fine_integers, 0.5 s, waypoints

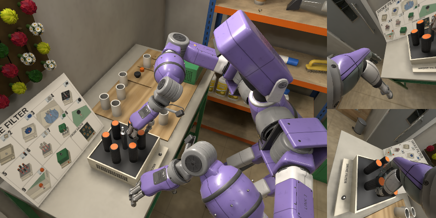R 530 -11 154, 7 -17 -98, 91 42 -1, 33, tips 15 22 124, 24 70 125, 6 69 126, -10 43 56. L 504 253 202, 0 0 -100, -100 0 0, 96, tips 15 12 123, 21 -106 124, 4 -106 125, -13 -107 122. Base. Camera 536 566 882, -11 -69 -72, -99 11 4
53001,-1054,15413,16020,25144,-1625,3263,1455,2206,12409,2432,7024,12531,585,6915,12557,-1019,4301,5560,50393,25316,20201,22214,-22204,3,9600,1508,1203,12308,2107,-10567,12423,400,-10621,12530,-1251,-10690,12154,0,0,0

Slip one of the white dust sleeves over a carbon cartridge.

49446,-5676,19413,15175,26233,-1211,6700,1453,584,12411,2337,8773,12536,587,8750,12448,-1014,4012,6451,50421,25342,20250,22222,-22199,18,9600,1508,1203,12308,2107,-10567,12423,401,-10620,12530,-1251,-10690,12154,-68,-25,-6
